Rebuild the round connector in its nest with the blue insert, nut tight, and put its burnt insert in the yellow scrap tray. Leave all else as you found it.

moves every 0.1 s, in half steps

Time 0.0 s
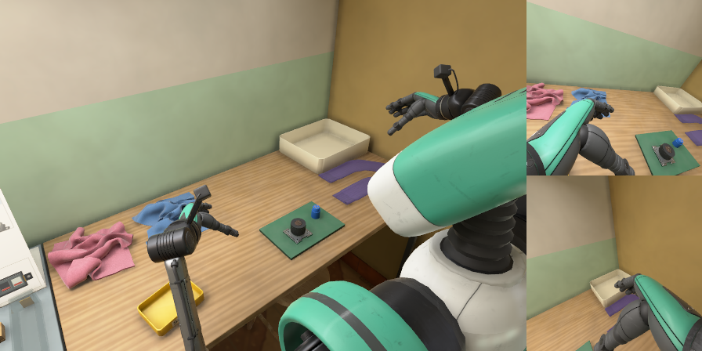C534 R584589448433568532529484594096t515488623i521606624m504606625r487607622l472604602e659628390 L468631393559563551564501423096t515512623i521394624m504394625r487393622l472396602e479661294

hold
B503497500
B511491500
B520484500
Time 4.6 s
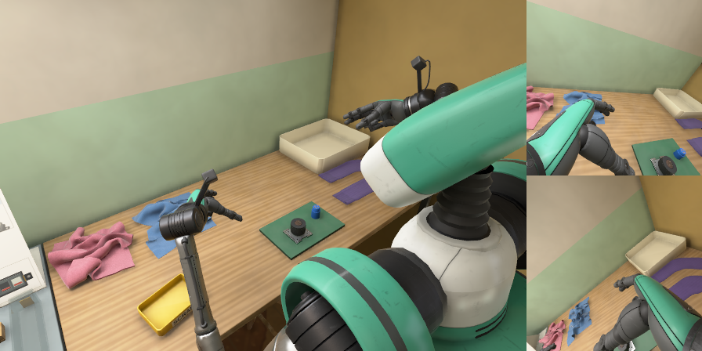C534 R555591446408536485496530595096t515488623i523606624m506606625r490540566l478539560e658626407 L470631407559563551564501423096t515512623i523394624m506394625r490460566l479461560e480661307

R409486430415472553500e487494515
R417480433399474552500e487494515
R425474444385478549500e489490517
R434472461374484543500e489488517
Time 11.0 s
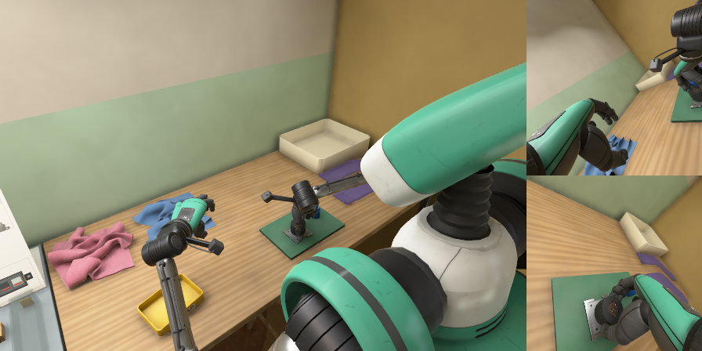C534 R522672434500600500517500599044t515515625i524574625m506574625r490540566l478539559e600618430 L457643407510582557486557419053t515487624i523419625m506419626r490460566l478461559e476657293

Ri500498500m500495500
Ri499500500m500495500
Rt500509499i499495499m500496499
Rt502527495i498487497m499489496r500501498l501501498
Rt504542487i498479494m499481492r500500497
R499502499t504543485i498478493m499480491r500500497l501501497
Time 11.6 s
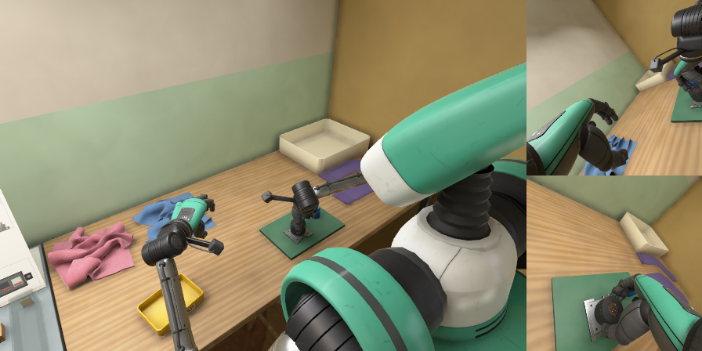C534 R522672434500600500517500599039t515517624i524572625m506570625r490540564l479540558e600618430 L457643407510582557486557419053t515487624i523419625m506419626r490460566l478461559e476657293

R500506500t503534490i498482495m500485494r500500497
R500508500t503531492i498483496m500486495r500500497l501500498
R500510500500492500500t504535489i498481494m500484493r500500497l500500498
R499510501499456499500t505540486i498479493m500482492r500500497l500500498
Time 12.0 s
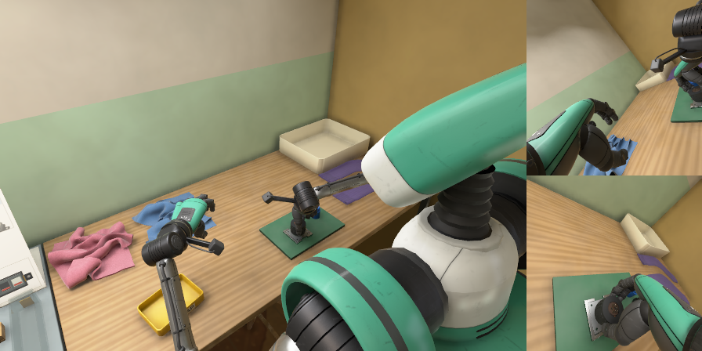C534 R522672434500600501513499599039t514517624i524572625m506570625r490540560l479540555e601618430 L457643406510582557486558419053t515487624i523419625m506419626r490460566l478461559e476657293

R499510501497418500500t505544483i497476492m500480491l500500498
R497508500497394500500i497477493m500480492r500501497l500501498
R497508500497388500500t506544484l500501498
R497508497497388500500
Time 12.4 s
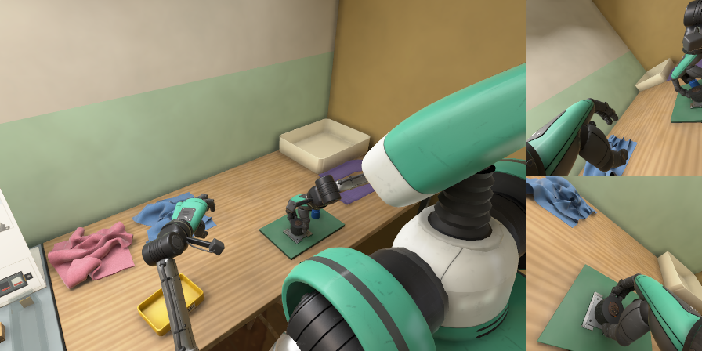C534 R521672435500600500445500583039t514517624i524571625m506569624r490541557l479541552e616613431 L457643407510582557486558419053t515487624i523419625m506419626r490460566l478461559e476657293

R497510497497388500500t507544484r499501499l500501499
R497510494497388500500
R497508494497390500500
R499508493496394501500r500501499
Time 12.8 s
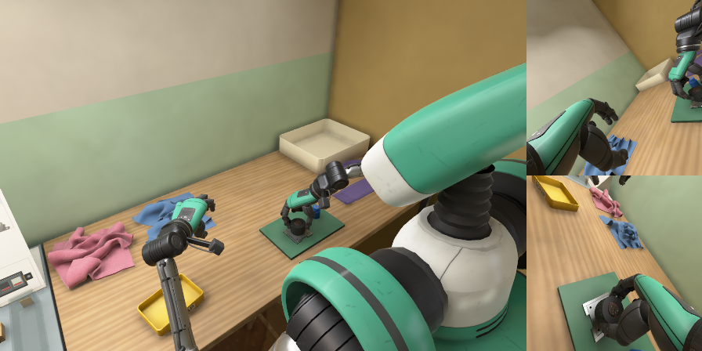C534 R520672435501600500402501522039t514517624i524571625m506569624r490542557l478542551e627609431 L457643407510582557486557419053t515487624i523419625m506419626r490460566l478461559e476657293

R499508493496396501500
R499508493497396500500
R499508493497392500500
R501508493497388500500
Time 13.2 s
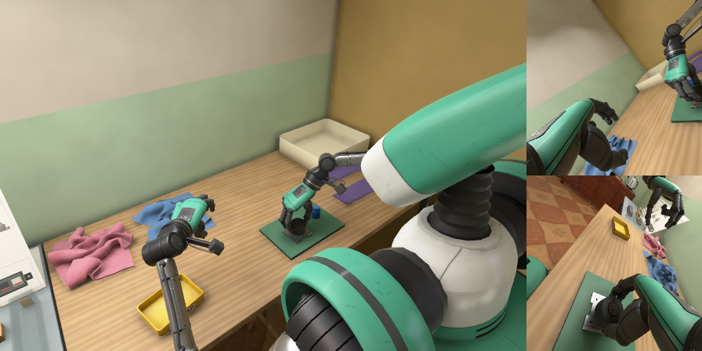C534 R520672434500600500412501452039t514517624i524571625m506569624r490542556l478542551e622610431 L457643406510582557486557419053t515487624i523419625m506419626r490460566l478461559e476657293

R501508493497388500500
R501508493497388500500
R503508494499388499500
R503508494499388499500
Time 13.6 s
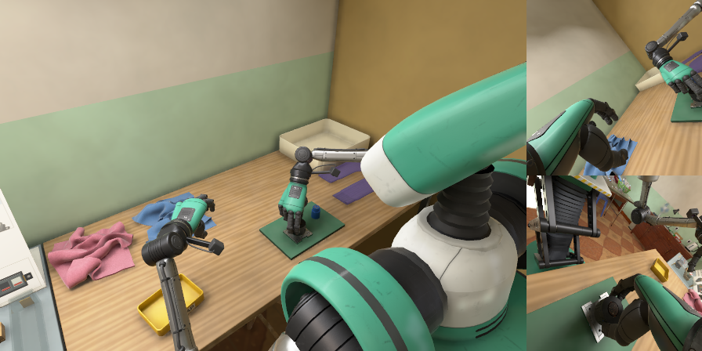C534 R520672433499600501471500404039t515517624i524571625m506569624r490542556l478542551e604614431 L457643407510582557486557419053t515487624i523419625m506419626r490460566l478461559e476657293

R504508496499388499500
R506506497499388499500
R507506499500388497500
R506506500500390497500
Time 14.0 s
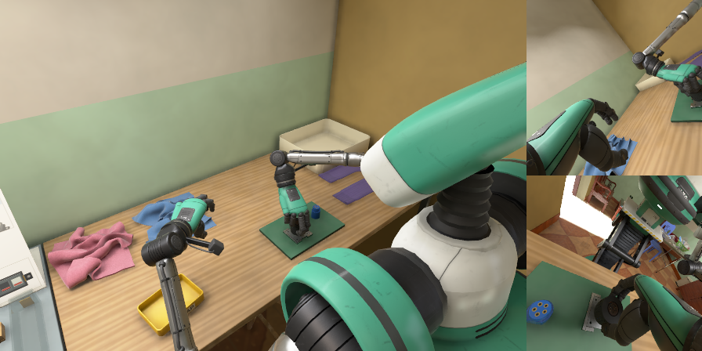C534 R520672432499600500546501411039t515517624i524571625m507569624r490542556l478542551e584613427 L457643406510582557486557419053t515487624i523419625m506419626r490460566l478461559e476657293

R506506500500396497500
R504506501500432497500
R503506503500470497500
hold
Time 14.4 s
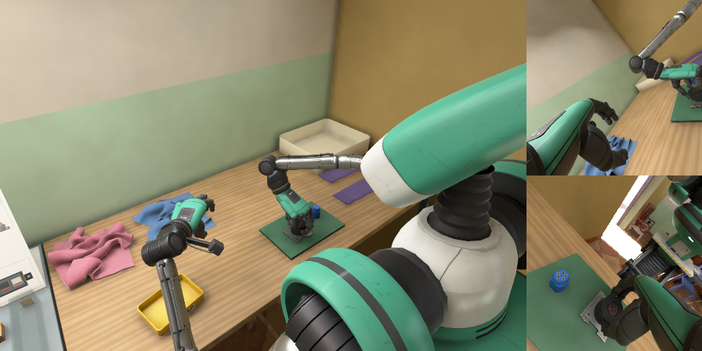C534 R521672432500600500577500436039t515517624i524571625m507569625r490542556l478542551e577611424 L457643406510582557486557419053t515487624i523419625m506419626r490460566l478461559e476657293

hold
R501502501t504534490i497482495m499486495
R503504503t501512498i499494499m500495499e499494501
R503504503t500499500i500501500m500501500e499490501
R503502503500502500500t500499500e499490501
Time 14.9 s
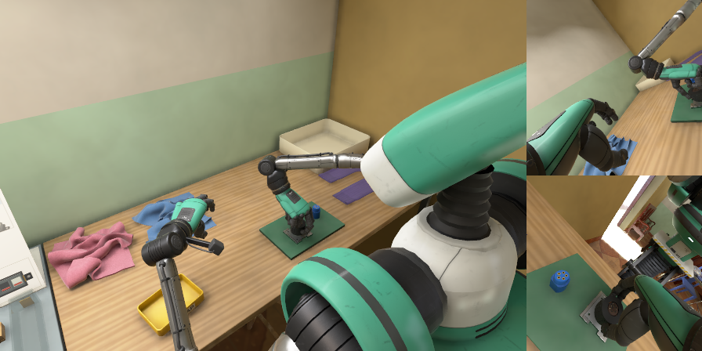C534 R521672432500600500577500436041t515515624i524572625m506570625r490542556l478542551e577610424 L457643407510582557486557419053t515487624i523419625m506419626r490460566l478461559e476657293

Rt500499500i500502500m500502500e501494501
Rt500499500i500502500m500502500
R501502501t501496500i500506500m500506500r500499501l500499501
Rt501493500i500509500m500511500r500497503l500498504
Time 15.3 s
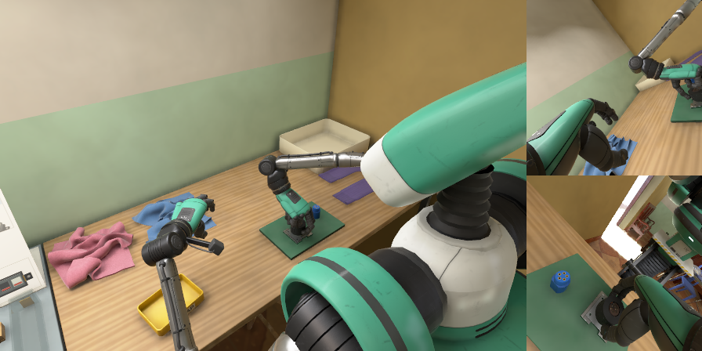C534 R521673432500600500576500435047t515513624i524576625m506574625r490542556l478541552e577610424 L457643407510582557486557419053t515487624i523419625m506419626r490460566l478461559e476657293

Rt500496500i500506500r500499506l500499503
R501500499500502500500t499500500i500503500m500505500r500499505l501498504
R500500500500536500500l501498503
R500500500500578500500t500502500r500500502l501499503
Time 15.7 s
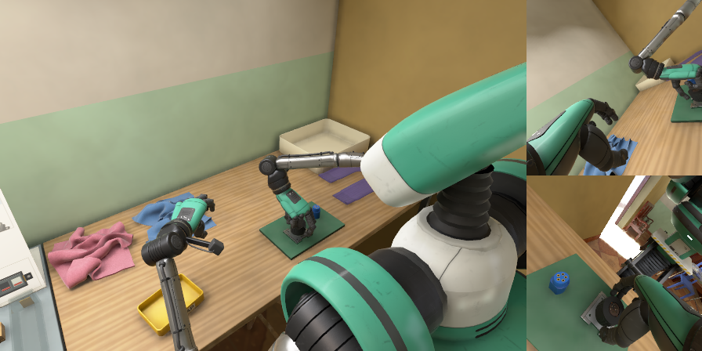C534 R521673432500600500571500429058t515510624i524582625m506583625r490540562l479539556e578610425 L457643407510582557486557419053t515487624i523419625m506419626r490460566l478461559e476657293

R500500500500606500500r500500502e562516523
R503500500501614501500r500500502l500500502
R501500501501616501500r500500502
R501498499500616503500r500500502l500500501e612510522
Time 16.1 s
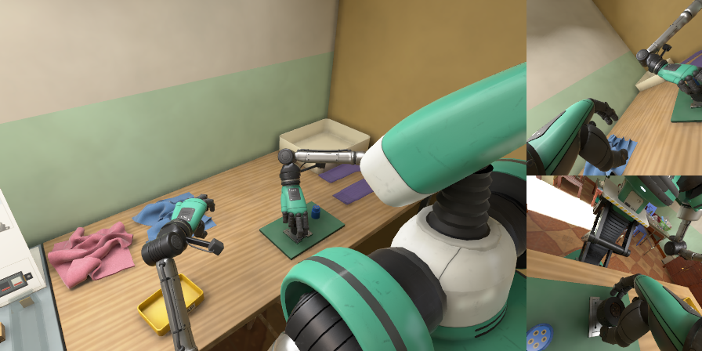C534 R521673433501600501502501400057t515511624i524582625m506583625r490540565l478538559e593614429 L457643407510582557486557419053t515487624i523419625m506419626r490460566l478461559e476657293

R501498499500614503500
R501498499500614503500
R500500500500616503500e607494501
R500500500500616503500
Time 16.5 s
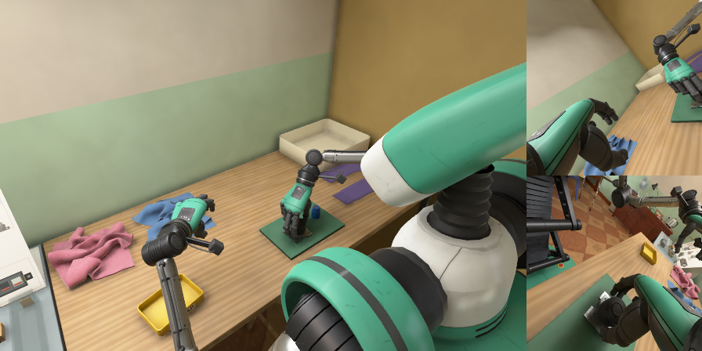C534 R521673433501600501430501429057t515511624i524582625m506583625r490540566l478538559e615614431 L457643407510582557486557419053t515487624i523419625m506419626r490460566l478461559e476657293

R501498499500606503500
R500498497500594503500
R500498497501588501500
R499498499501588501500
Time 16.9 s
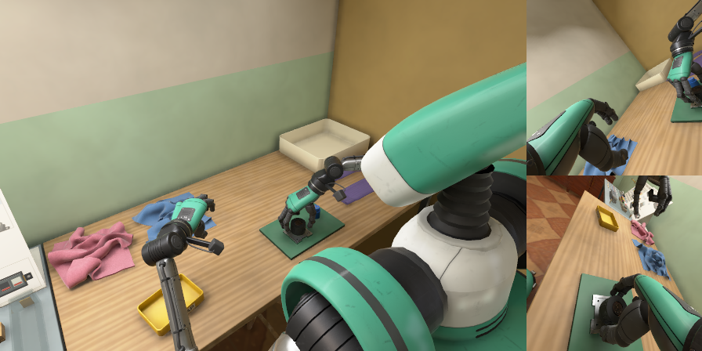C534 R521672433501600500401501489057t515511624i524582625m506583625r490540566l478538559e627610430 L457643407510582557486557419053t515487624i523419625m506419626r490460566l478461559e476657293

R499498499501588501500
R499498499501594501500
R500498500503602500500
R499498501503608500500
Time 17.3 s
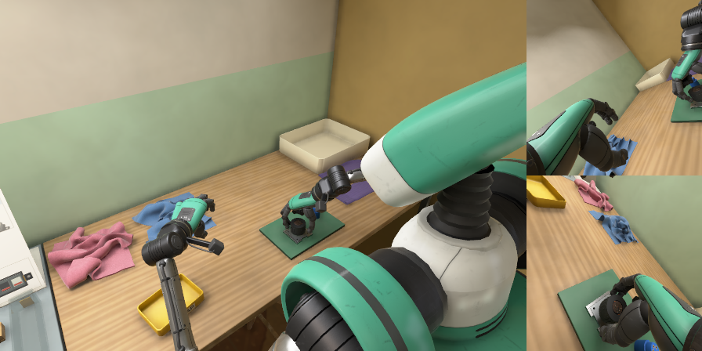C534 R521672433500600499415501552057t515511624i524582625m506583625r490540566l478538559e627613430 L457643407510582557486557419053t515487624i523419625m506419626r490460566l478461559e476657293

R499498501503612500500
R499498501504614499500e407534502
R499498501503616497500
R499498501503616497500
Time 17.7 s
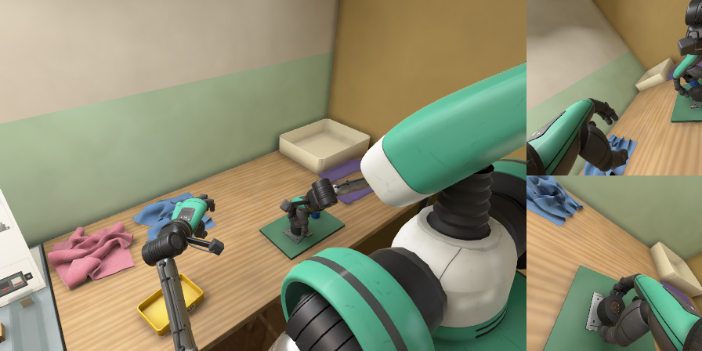C534 R521672434499600499476500597057t515511624i524582625m506583625r490540566l478538559e611620430 L457643407510582557486557419053t515487624i523419625m506419626r490460566l478461559e476657293

R499498499503616497500e393522482
R500498497501614496500e394482489
R501498499501614496500e397432498
R503498503500616497500e405414498
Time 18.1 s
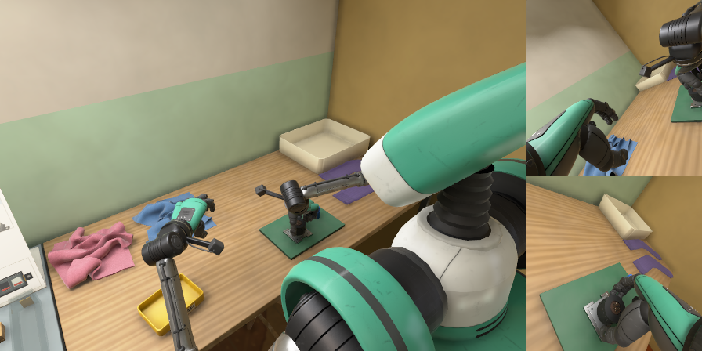C534 R521673433499600500553501585057t515511624i524582625m506583625r490540566l478538559e591618428 L457643407510582557486557419053t515487624i523419625m506419626r490460566l478461559e476657293

R501494504501616499500e419424490
R501494501501588499500e445454487
R501494499500544497500
hold
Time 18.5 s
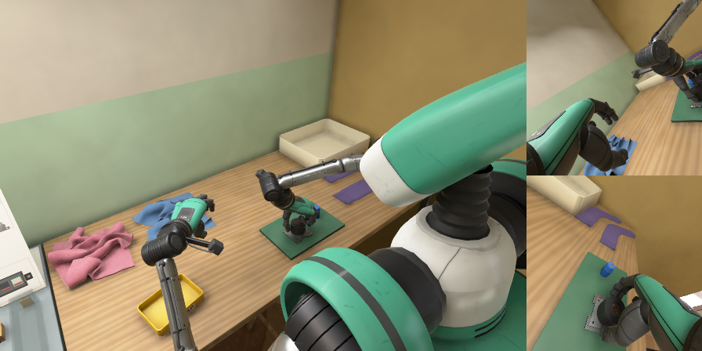C534 R521672434500600501591500541057t515511624i524582625m506583625r490540566l478538559e580607426 L457643407510582557486557419053t515487624i523419625m506419626r490460566l478461559e476657293

hold
hold
Rt500504500i500497500m500497500
Rt500509500i500491500m500491500
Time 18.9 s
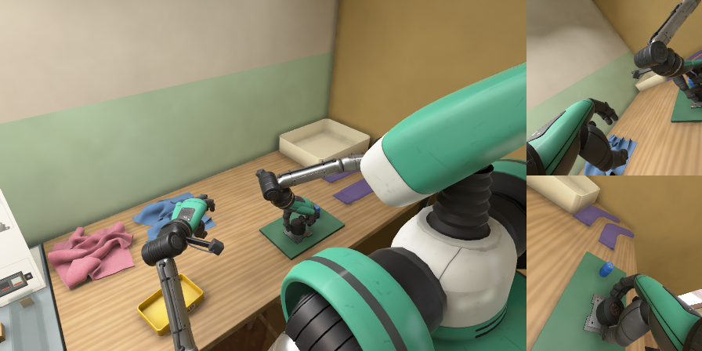C534 R521672433500600500591500540053t515513624i524580625m506581625r490540566l478538559e579607426 L457643407510582557486557419053t515487624i523419625m506419626r490460566l478461559e476657293

Rt500502500i500499500m500499500
Rt501514498i499494499m500494499r500500499l501501499
Rt502529493i498488498m500489497r500500497l501501498
Rt504543485i498479495m499480494l501500497
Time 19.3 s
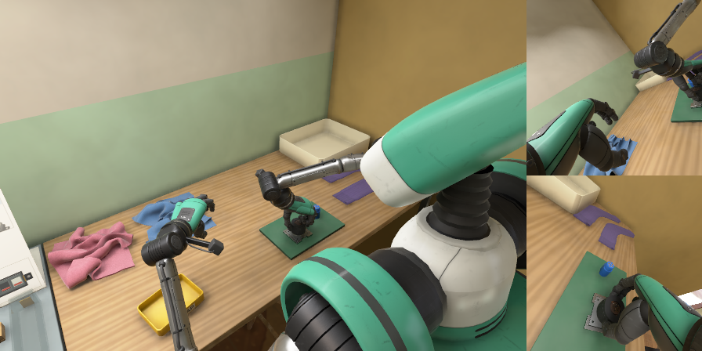C534 R521672433500600500591500541041t516520624i523575625m506575624r490540564l479539558e579607426 L457643407510582557486557419053t515487624i523419625m506419626r490460566l478461559e476657293

R501500501500488500500t504542484i498480495m499481494r500500497l501500497
R503502503500450500500t504544483i498477494m500478493r500500497
R503504503500412500500i498476494r500500497l500500498
R504506501499392499500i498477494m500479493r500500497l500500498
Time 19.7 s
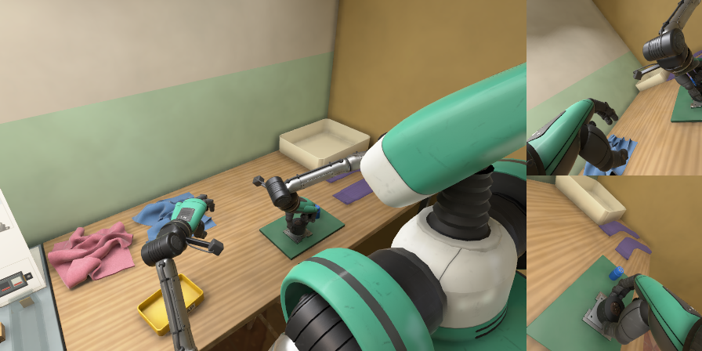C534 R521672433500600501568500573039t515519624i524573625m507574624r490540561l479539555e583605428 L457643406510582557486558419053t515487624i523419625m506419626r490460566l478461559e476657293

R504506501499388499500t504540485i498482495m499483494l500500498
R503506503499386499500t503532490i498486497m499487496r500501497l500501498
R504506501497386500500t502525493i498490498m500490497l500501498
R504506501497386500500t502521495i499492498m501493498
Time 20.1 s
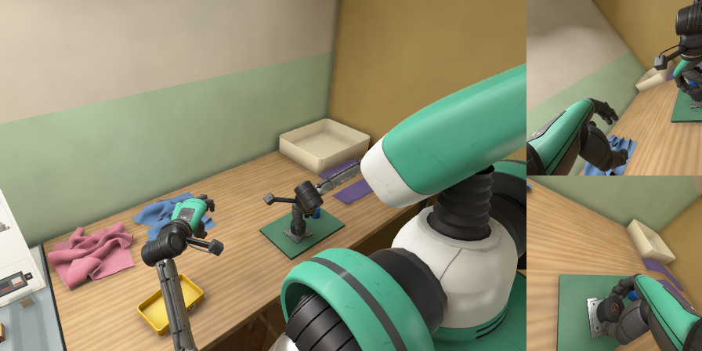C534 R521672433499600500496500600040t516519624i524573625m506574624r490541558l479540552e598599432 L457643406510582557486558419053t515487624i523419625m506419626r490460566l478461559e476657293

R503504500499386499500t502520496i499492499m501493499r500501499l500501499
R503504500499386499500t501523495i499491499
R503506500497386500500t501531491i498486497m500488497r499501499l500501499
R503506500497386500500t502536488i498483496m499484495r499501499
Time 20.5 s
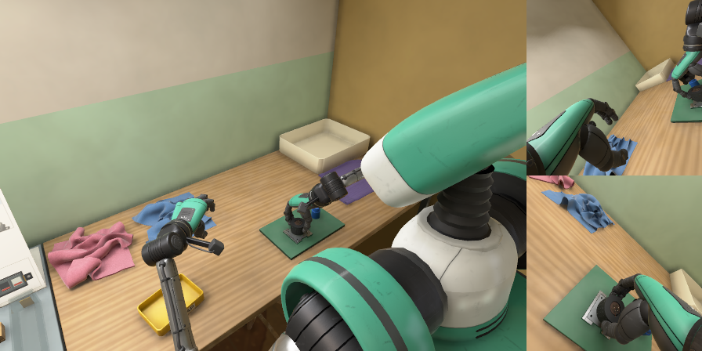C534 R521672433500600500426500567040t516519624i524574625m506575625r490542557l478541551e617596433 L457643406510582557486558419053t515487624i523419625m506419626r490460566l478461559e476657293

R504506499497388500500t502538487i498481496m499482495
R503506500497394500500t502540486i498480495m499481494r500502499
R503506500496408501500t503539486
R501506501497414500500t503536488m500482495
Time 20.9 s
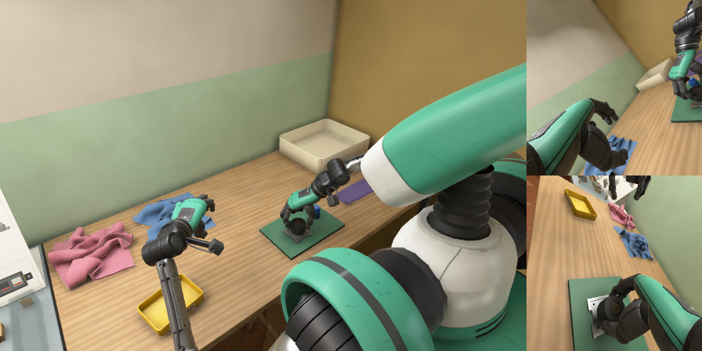C534 R521671433500600500400500505039t515520624i524574625m505574625r490543556l478541551e624592432 L457643407510582557486558419053t515487624i523419625m506419626r490460566l478461559e476657293

R501506501499410499500t503532490i498483497m501485496
R500506500499400499500t502529492i498485497m501487497
R501506499496392499500t501526493i498487497m501488497
R501506499496386499500t501523495i498489498m500490498
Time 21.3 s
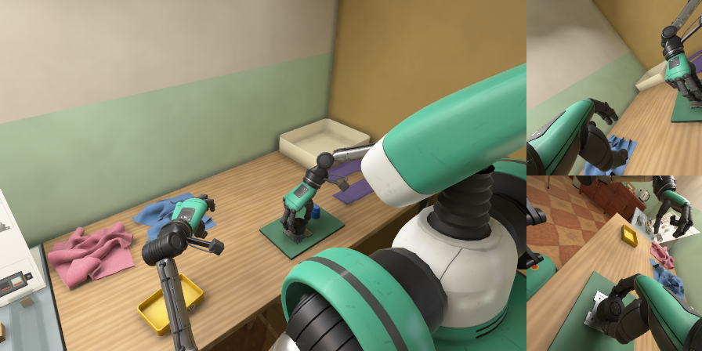C534 R521671434500600501420501440040t515519624i524574625m506574625r490543556l478541551e619600433 L457643407510582557486557419053t515487624i523419625m506419626r490460566l478461559e476657293

R500506500497384500500t501521495i499490498m500491498
R500506500499384499500
R500506500499386499500t501524494i499489498m500490497
R500504500500386497500t502532491i498484497m500486496
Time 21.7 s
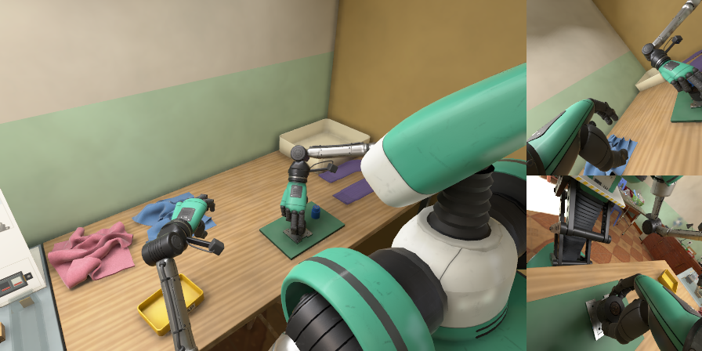C534 R521672433499600500487500401040t515519624i524574625m506574625r490543556l478541551e600607432 L457643407510582557486557419053t515487624i523419625m506419626r490460566l478461559e476657293

R500504500500386497500t503536488i498482496m500484495
R500504500500386497500m500483495
R500504500500386497500m500484495
R501504499500392497500t502534489i497483496
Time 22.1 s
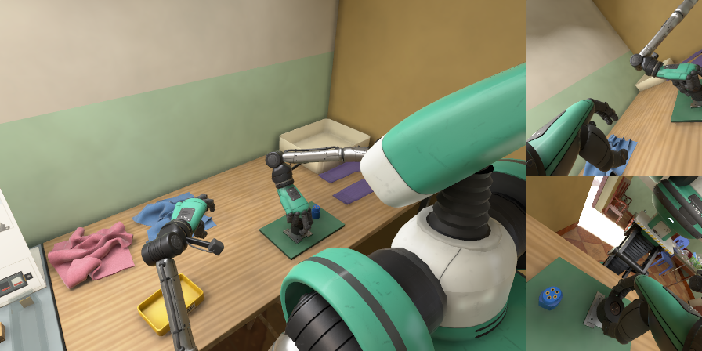C534 R521672433499600500561500421039t516520624i525573625m506574625r490543556l478541551e581607426 L457643406510582557486557419053t515487624i523419625m506419626r490460566l478461559e476657293

R501504499500430497500t502532490i497484496m500486496
R501504499500470497500t502529492i498486497m500487497
Rt502527493i498487497m500488497
Rt501525494i498488498m500489498
Rt501524494m500490497
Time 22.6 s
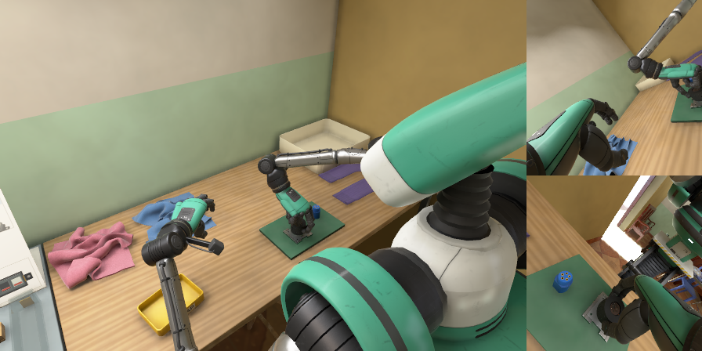C534 R521672433500600500577500436040t515519624i523574625m506574625r490543556l478541551e576607424 L457643407510582557486557419053t515487624i523419625m506419626r490460566l478461559e476657293

Rt500512498i500494499m500495499
R500502500t500501500i501500500m500499500
Rt500499500i500501500m500501500
R500500500t500499500i500502500m500502500
R500500500501524501500t500499500i500502500m500502500
R501500499501564501500t500498500i500503500m500503500
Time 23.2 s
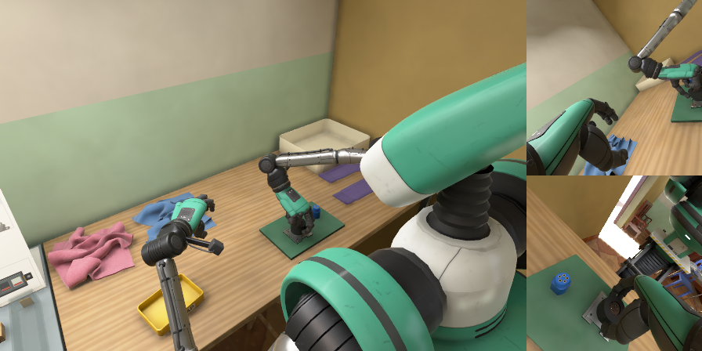C534 R521672433500600500570500428046t515516625i524576626m506577625r490543556l478541551e577607425 L457643407510582557486557419053t515487624i523419625m506419626r490460566l478461559e476657293

R501500499500596500500t500492500i500507500m500507500r500498504l500499503
R503502500500608500500t500494500m500506500r500499503
R501502501501612501500i500503500m500503500r500498507l501498506
R501504499500612503500t500500499r500500504l500499504
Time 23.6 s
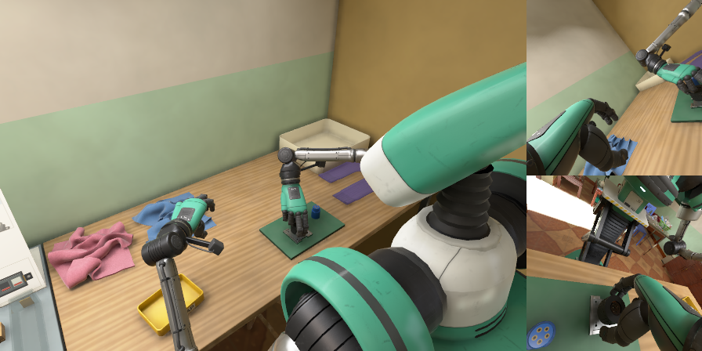C534 R521672434501600501502501400057t515510625i524582626m506583625r490541561l478540555e590611429 L457643407510582557486557419053t515487624i523419625m506419626r490460566l478461559e476657293

R500502497499610501500t500501500r500500504l500500502
R501500499499610501500r500500502l500500502
R501498499501612501500r500500502
R501500499501612501500
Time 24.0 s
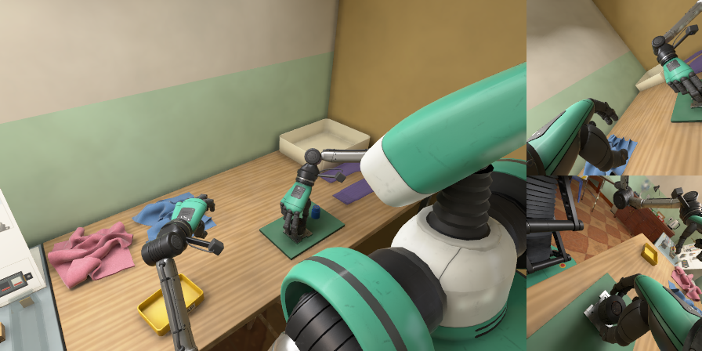C534 R521672434501600501432501427056t515511625i524582626m506583625r490541564l478539558e611614432 L457643407510582557486557419053t515487624i523419625m506419626r490460566l478461559e476657293

R501500499500610503500r500499501l501500502
R501500499500610503500r500499501
R500498497501610501500
R499498496501608501500
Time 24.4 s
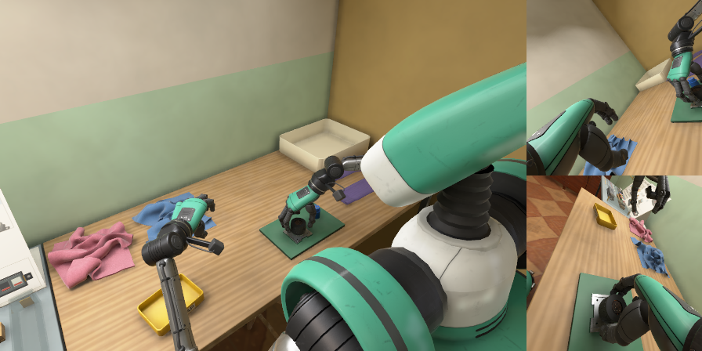C534 R521672434501600499400501494056t515511625i524582626m506583625r490541565l479539560e627611430 L457643407510582557486557419053t515487624i523419625m506419626r490460566l478461559e476657293

R499498496503604503500r500500501
R499498499504606501500
R499498501503610500500
R499498501503612500500
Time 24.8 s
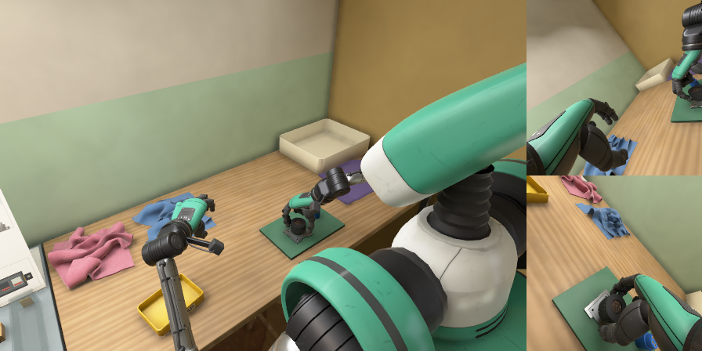C534 R521672434500600499423501563056t515511625i524582626m506583625r490541566l479539560e626613430 L457643407510582557486557419053t515487624i523419625m506419626r490460566l478461559e476657293

R497496500504610501500
R497496500506610500500
R499498501504610499500
R499498501503612497500
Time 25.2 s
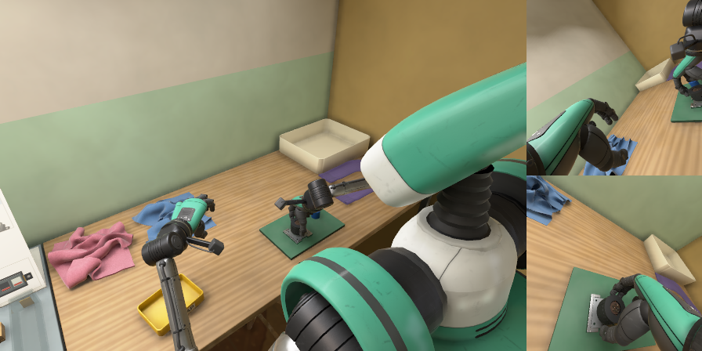C534 R521672434499600499488500599056t515511625i524582626m506583625r490541566l479539560e611621429 L457643407510582557486557419053t515487624i523419625m506419626r490460566l478461559e476657293

R497496500503612497500
R499498499501610499500
R500500497501610499500
R503496503503610497500
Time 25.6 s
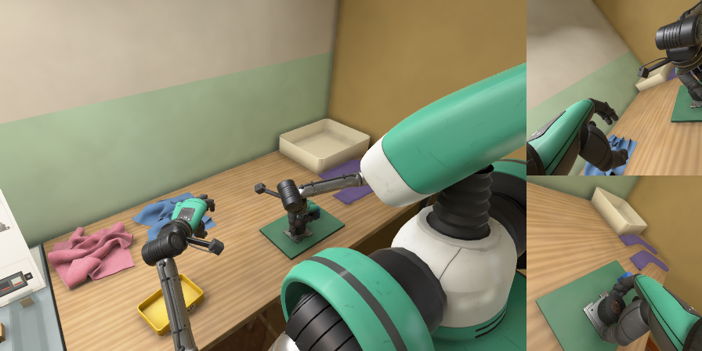C534 R521672433499600500560501580056t515511625i524582626m506583625r490541566l479539560e592620427 L457643407510582557486557419053t515487624i523419625m506419626r490460566l478461559e476657293

R503492506503612497500
R501494501500592497500
R500494500499552499500
R500496500499518499500
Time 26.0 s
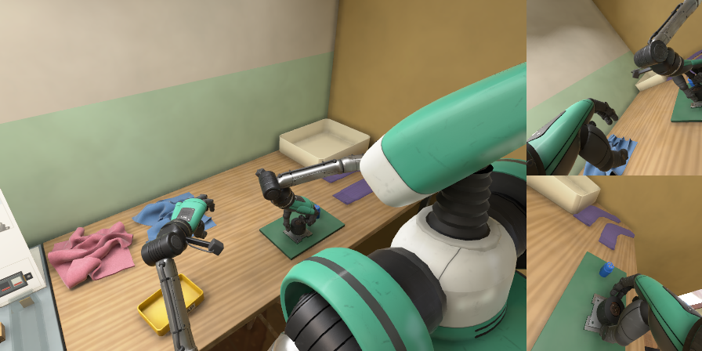C534 R521672434500600500592500540056t515511625i524582626m506583625r490541566l479539560e580608426 L457643407510582557486557419053t515487624i523419625m506419626r490460566l478461559e476657293

hold
hold
Rt500502500i500498500m500498500
Rt500507500i500492500m500492500
R501500499500498500500t500503500i499498500m500498500
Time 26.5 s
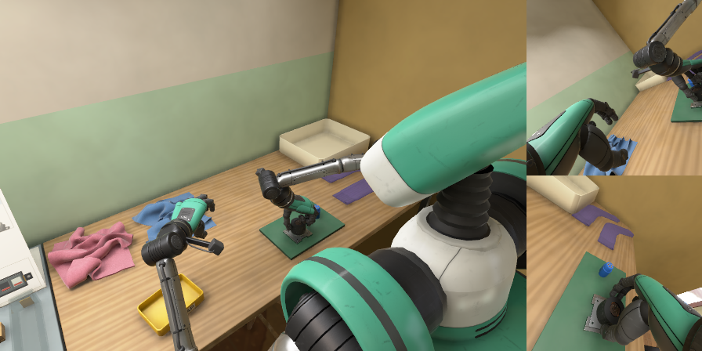C534 R521671434500600500592500539048t515515625i524577626m506578625r490541566l479539560e579608426 L457643407510582557486557419053t515487624i523419625m506419626r490460566l478461559e476657293

Rt501517497i499492499m500492498r500500498l500500498
Rt500503500i500496500m500497500r500499500l500499500
Rt499498500i500495500m500496500
R501500501500494500500t500511498i500495499m500496499r499500500l501500500
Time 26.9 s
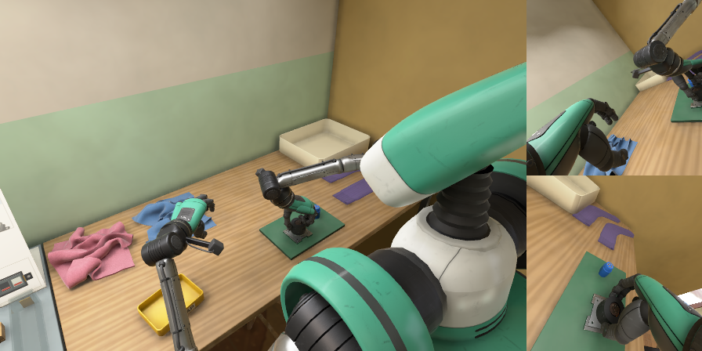C534 R521671434500600500592500540044t515516625i524574626m506575625r490540566l479538560e580608426 L457643407510582557486557419053t515487624i523419625m506419626r490460566l478461559e476657293

R501502501500460500500t502531492i499488497m500489496r500501498l501501498
R500504500500420500500t504546483i498481495m500482494r500500497l501500497
R501506501500394500500t505545482i498480495m500481494r500500497l501500497
R504506501499388499500t505546481i497478494m500479493r500500497
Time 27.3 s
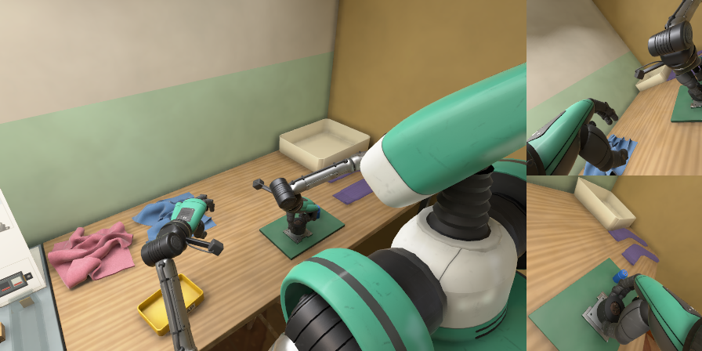C534 R521672433500600501556500583039t516520624i524573625m506574624r490540563l479539556e585605429 L457643406510582557486558419053t515487624i523419625m506419626r490460566l478461559e476657293

R504506501499386499500t505544482r500500497l500500497
R503506503497386500500t504541485i497480495m499481494r500500497
R504506501497386500500t502534489i498484496m499485496r500500497l500500498
R503506500497386500500t501529492i499487497m500488497r500501497l500501498
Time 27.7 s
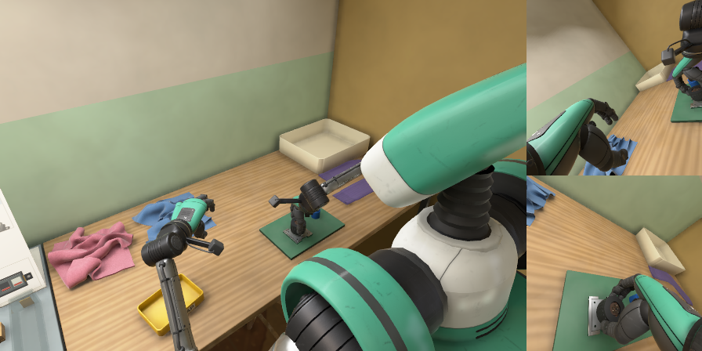C534 R521671433500600500481500598039t517519624i524573625m505573624r490540559l479539554e602599433 L457643406510582557486558419053t515487624i523419625m506419626r490460566l478461559e476657293

R503506500499386499500t499521495i499491498m501493498l500501498
R503506500497386500500t498518497i499492499m501494499r500501498
R504508499497386500500t498516497i499493499m500494499r500501499l500501499
R504506499497388500500t499521495i499490498m500491498
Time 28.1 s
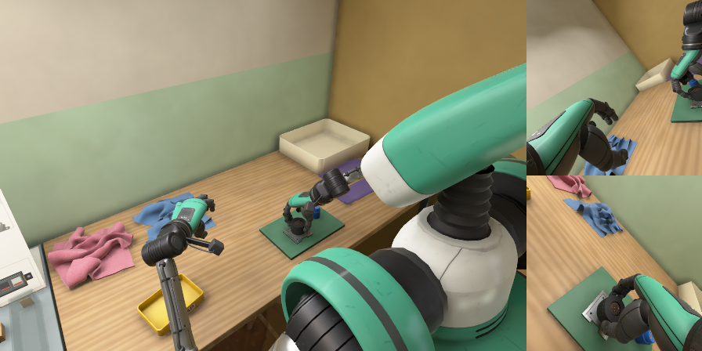C534 R521671433501600500417500556040t516519624i524574625m506575625r490541557l478541552e620597433 L457643406510582557486558419053t515487624i523419625m506419626r490460566l478461559e476657293

R504506499497392500500t501530491i498484497m500486496r499502499l500501499
R503504500496402501500t502535488i498481496m500482495l500501499
R503504500496410501500t504540485i497478494m500480493
R501506501497410500500t504539485i497479494
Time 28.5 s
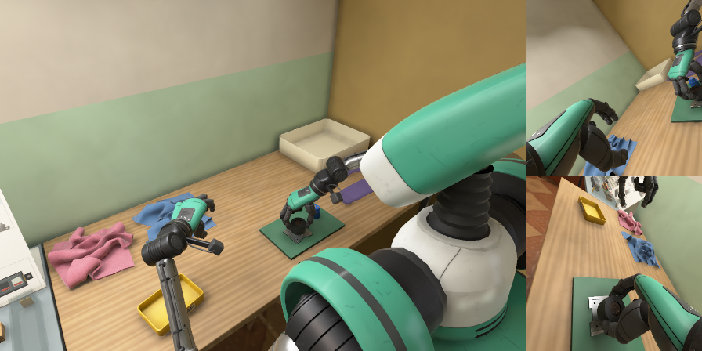C534 R521671433500600500400500492039t515520624i524574625m506575625r490543556l478542551e624594432 L457643407510582557486557419053t515487624i523419625m506419626r490460566l478461559e476657293

R500506500497402500500t504537487i497480495m500481494
R501506499497392500500t503534488i498482495m500483495
R501504499497388500500t502530491i498484497m500486497
R500504500497386500500t502526493i498486497m500488497
